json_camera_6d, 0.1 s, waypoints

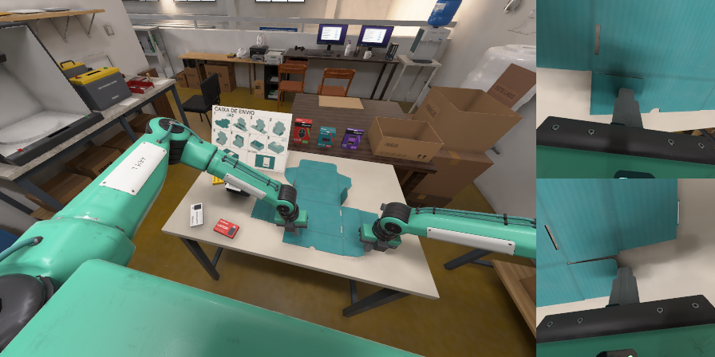R 368 258 664, 0 69 72, 97 17 -16, 0. L 109 212 705, 26 71 65, 94 -3 -35, 0. Base. Camera 679, 0 -69 -73
{"right": {"position": [0.368, 0.258, 0.664], "rotation": [0.235, -0.701, 0.673, 0.972, 0.170, -0.162], "gripper": 0.000}, "left": {"position": [0.109, 0.212, 0.705], "rotation": [0.230, -0.704, 0.672, 0.937, -0.028, -0.349], "gripper": 0.000}, "base": [0.000, 0.000, 0.000]}

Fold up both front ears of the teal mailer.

{"right": {"position": [0.362, 0.244, 0.652], "rotation": [0.234, -0.698, 0.676, 0.940, 0.341, 0.027], "gripper": 0.000}, "left": {"position": [0.109, 0.216, 0.708], "rotation": [0.230, -0.703, 0.673, 0.936, -0.030, -0.352], "gripper": 0.000}, "base": [0.000, -0.001, 0.001]}
